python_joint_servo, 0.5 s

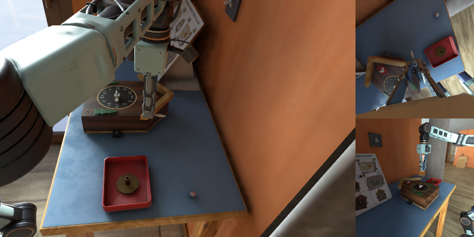R joints 37 82 97 92 -82 97 -101, 557 76 151, 0 -1 -100, -40 -92 1, 17. Torso joints 358. Camera 426 -377 540, 32 68 -66, 94 -32 13
arm.servo_j([0.649, 1.435, 1.694, 1.604, -1.434, 1.699, -1.763])
arm.gripper.move(0.017)
torso.move(0.358)

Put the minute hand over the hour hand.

arm.servo_j([0.441, 1.430, 1.695, 1.652, -1.422, 1.683, -1.670])
arm.gripper.move(0.000)
